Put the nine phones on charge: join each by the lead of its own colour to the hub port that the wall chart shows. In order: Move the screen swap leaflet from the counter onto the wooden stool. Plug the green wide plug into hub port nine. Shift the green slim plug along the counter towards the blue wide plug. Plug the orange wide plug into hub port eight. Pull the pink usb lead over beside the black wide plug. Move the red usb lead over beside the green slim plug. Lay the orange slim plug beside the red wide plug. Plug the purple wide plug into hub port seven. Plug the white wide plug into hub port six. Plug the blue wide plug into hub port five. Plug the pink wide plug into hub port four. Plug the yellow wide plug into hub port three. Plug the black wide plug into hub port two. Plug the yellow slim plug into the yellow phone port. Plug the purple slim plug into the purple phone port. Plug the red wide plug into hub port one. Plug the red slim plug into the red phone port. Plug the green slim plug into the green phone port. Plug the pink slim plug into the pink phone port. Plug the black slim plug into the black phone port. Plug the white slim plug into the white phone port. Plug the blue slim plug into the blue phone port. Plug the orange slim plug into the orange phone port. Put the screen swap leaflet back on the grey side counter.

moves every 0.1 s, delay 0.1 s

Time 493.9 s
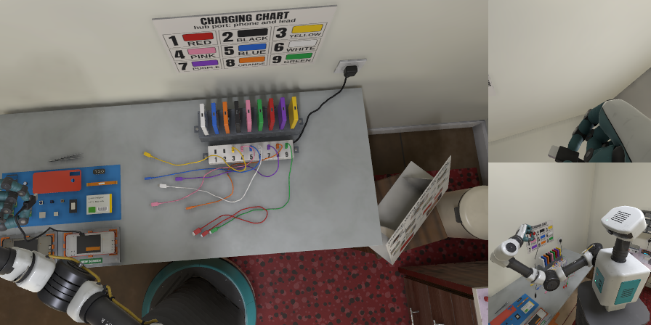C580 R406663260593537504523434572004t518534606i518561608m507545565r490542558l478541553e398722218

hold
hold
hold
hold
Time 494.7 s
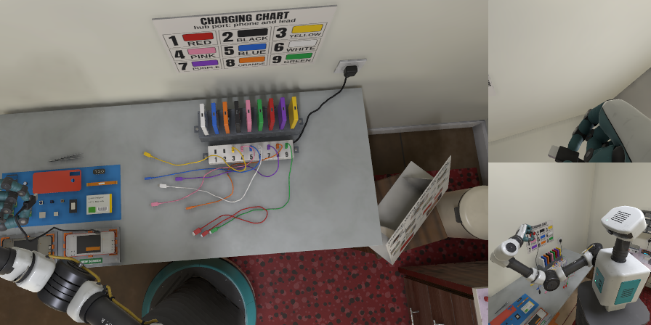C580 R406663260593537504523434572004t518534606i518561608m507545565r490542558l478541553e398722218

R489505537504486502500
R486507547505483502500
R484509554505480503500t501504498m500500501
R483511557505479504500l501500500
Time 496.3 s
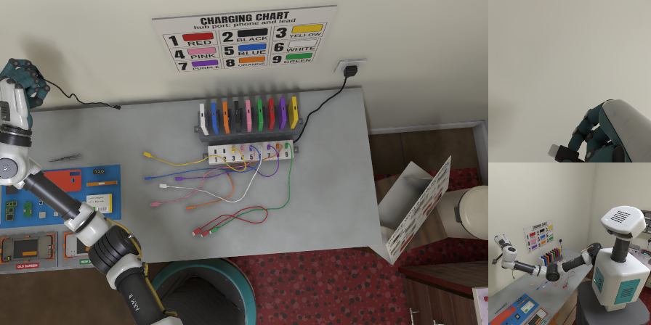C580 R389696335548540578473422557004t519534606i518561608m507545563r490543556l478542551e422737235

R539555495493507496500m500500501
R539555495493507496500i501496498l500500501
R541552493493507496500t500505498
R542550491493506496500t500503499i500497499
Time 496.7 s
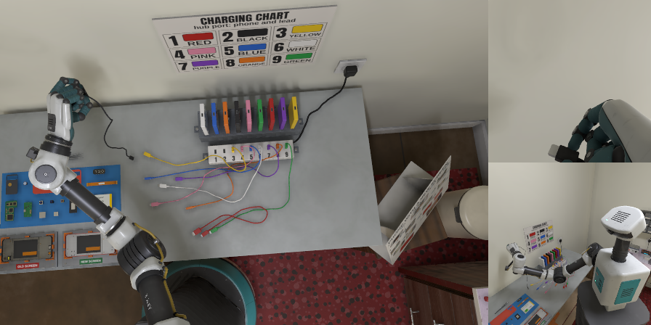C580 R405719333557544569474430566004t519534606i518561608m507545564r490543556l478542551e435750232

R544548490493506496500m500500501r500500501
R546547489493507496500r500499501
R547546487493507496500i501496498
R548544485493506496500l501499501
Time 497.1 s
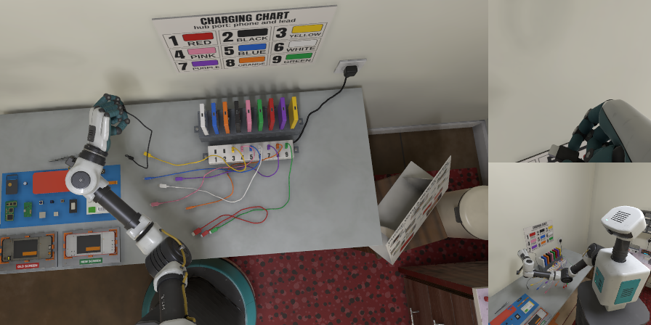C580 R426742327567547558477439576004t519534606i518561608m507545565r490542557l478542552e455761226

R549541483493506496500m500500501
R550539480493506496500i500497499
R550538479493506496500r500500501
R549537478493506496500t500504498i500496498r499500500
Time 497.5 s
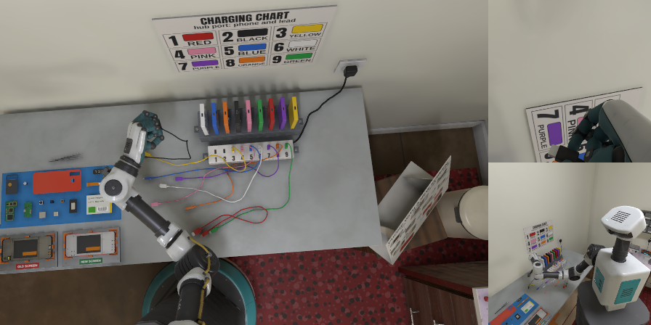C580 R443757320573548549480447582004t519534606i518561608m507545565r490542558l479541553e470765221

R549539479493506496500i501497498m500500499l500501499
R549541480492506496500i501496498r500501499
R547543481492506496500t500503499i500497499
R546545483492505496500i500497499
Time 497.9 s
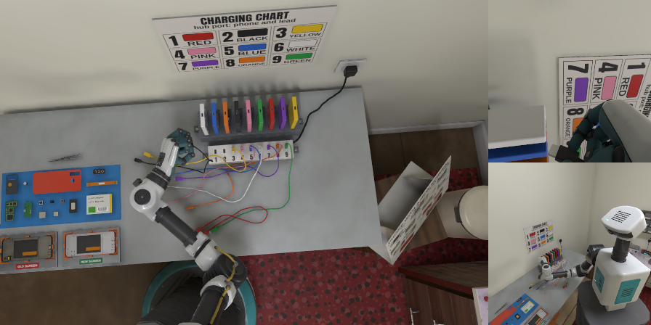C580 R464773310579548538484457589004t519534606i518561608m507545565r490542558l478541552e488765215

R543545487492504497500m500500501r500500501l501499501
R538543492491503498500
R523535503486502498500
R509527514481501498500
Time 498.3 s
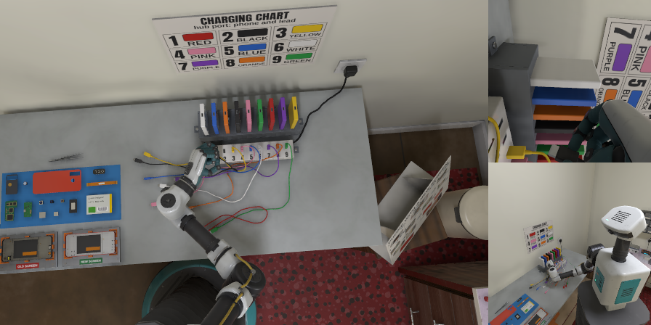C580 R483793304583549526488471595004t519534606i518561608m507545566r490542558l479541553e499763210

R500518517482500499500t500504498i501496498
R499513512487500500500t500505498i501495498m500500499r500500499l500501499
R500507506493499500500m500500498r500500498
Rt500503499i500497499
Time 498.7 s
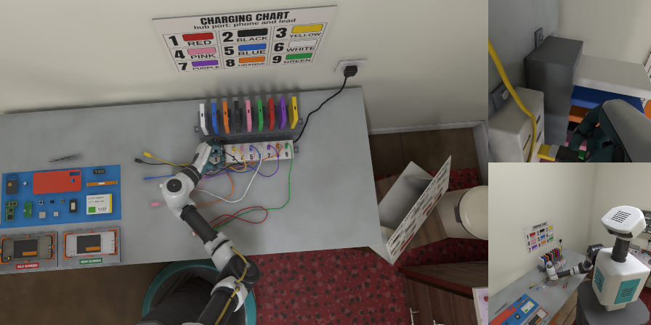C580 R483800309584552514488492599004t519534606i518561608m507545565r490542558l479541553e494762215

Rr499500500
Rm500500501r500500501l500500501
Rm500500502
hold
R502502501
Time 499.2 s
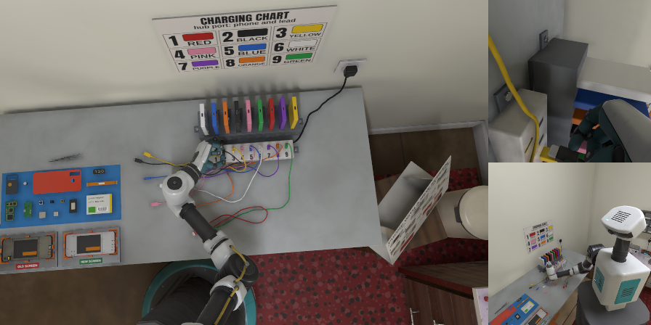C580 R483800309584552514487494599004t519534606i518561608m507545565r490542558l478541553e494762216

R503502501
hold
hold
hold
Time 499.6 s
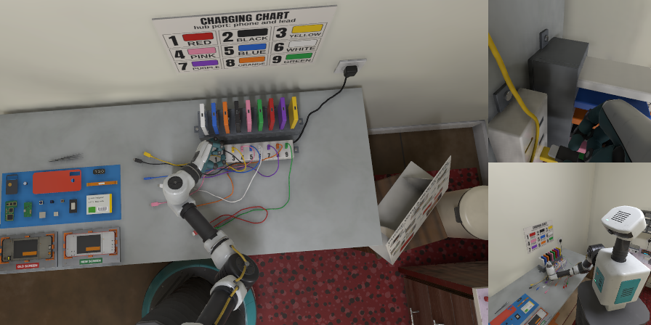C580 R484800309584552514487494599004t519534606i518561608m507545566r490542558l478541553e494762216

R501504506499503500500t500505498i501495498
R501507510499505500500m500500499r500500499l500500499
R501509508499504500500t500506497i501494497m500500498
R501508503r499501498l500500498
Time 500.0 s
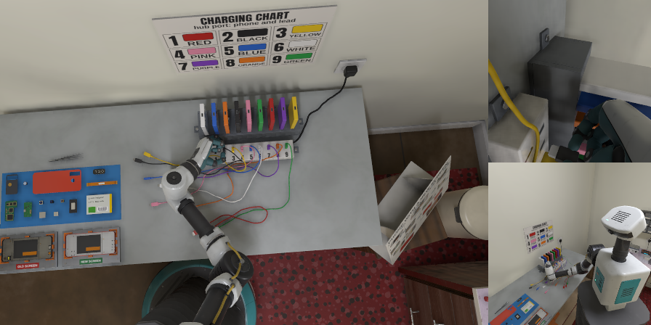C580 R484802312585552510492495600004t519534606i518561608m507545565r490542558l478541552e490763218

Rm500500498
R502502500
R502502500
hold
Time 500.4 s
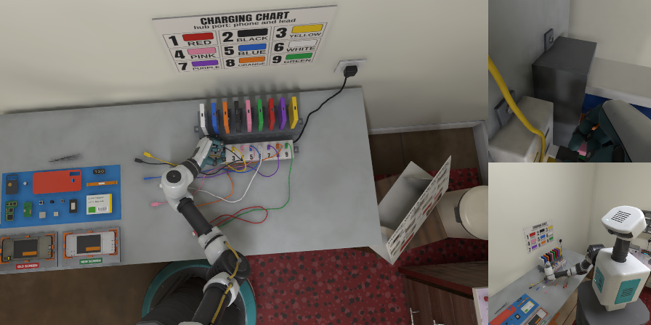C580 R484803312585552509492496600004t518534606i518561608m507545563r489543556l478541551e488763218

hold
R501503500
R501504500
R501505500
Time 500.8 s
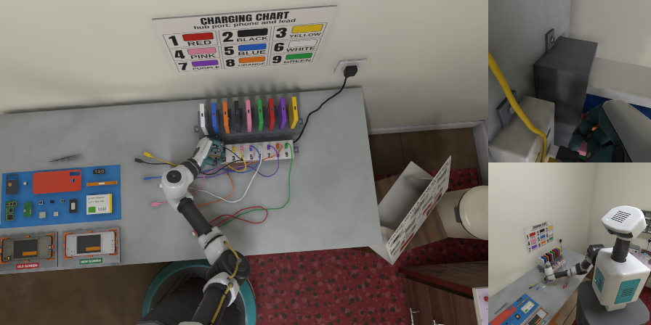C580 R484804312585552509492496600004t518534606i518561608m507545563r489543556l478541551e488763218

R502504500
R502504500
R502505500
Rt501506497
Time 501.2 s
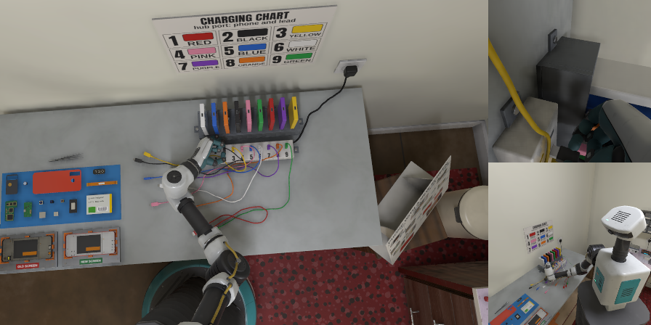C580 R484804312585552509492495600004t518534606i518561608m507545563r489543556l478541551e488763218

Rt501508497i501492497
Rt502509496i502491496
Rt502510495i502490495
Rt502511495i502489494
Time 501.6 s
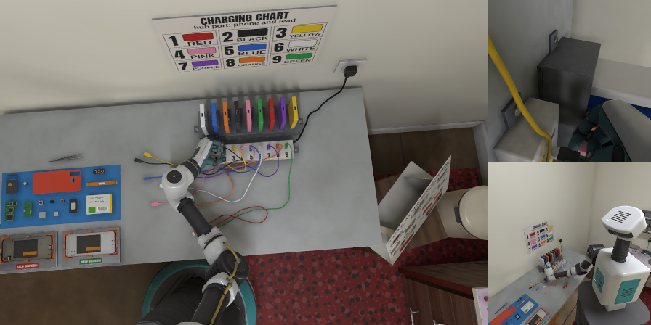C580 R484805312585552509492495600004t518534606i518561608m507545563r489543556l478541551e488763218

Rt502512494i502488493
hold
hold
hold
